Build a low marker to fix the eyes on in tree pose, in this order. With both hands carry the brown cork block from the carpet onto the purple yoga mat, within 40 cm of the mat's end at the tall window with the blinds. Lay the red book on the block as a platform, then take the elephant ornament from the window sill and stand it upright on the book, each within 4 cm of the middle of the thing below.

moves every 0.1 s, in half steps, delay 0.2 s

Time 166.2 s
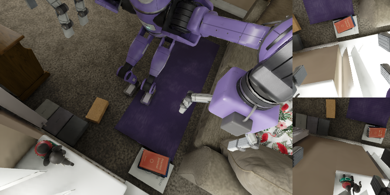C562 R448571339500600500588500452128e408549401 L548589278500600500588500452128e603566329

hold
E490498
E467493
E442487
E430484
E442487
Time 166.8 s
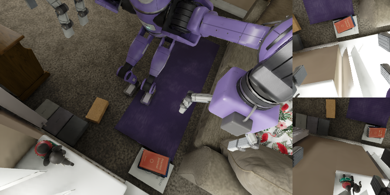C562 R448571339500600500588500452128e408549401 L548589278500600500588500452128e603566329

hold
hold
hold
hold
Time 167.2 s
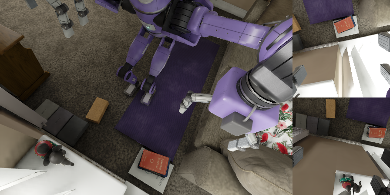C562 R448571339500600500588500452128e408549401 L548589278500600500588500452128e603566329

hold
hold
hold
R500502500 L500504500
